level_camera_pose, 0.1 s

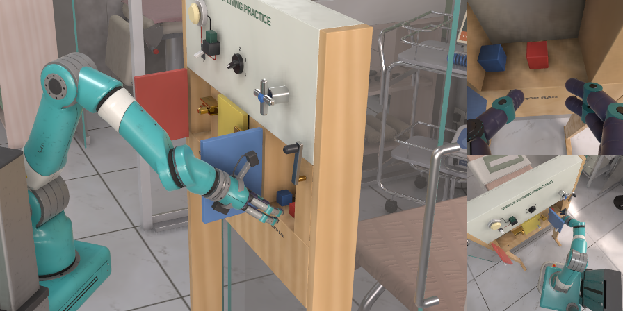R 71 733 1347, 76 56 34, 40 2 -92, 37, tips 0 -26 122, 10 25 123, -10 25 123. Camera 1766, 0 42 91, 100 0 0
R518683587576556534540502408037t500500500i500500500m500500500

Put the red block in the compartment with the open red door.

R520684588576555534541500409037t500501500
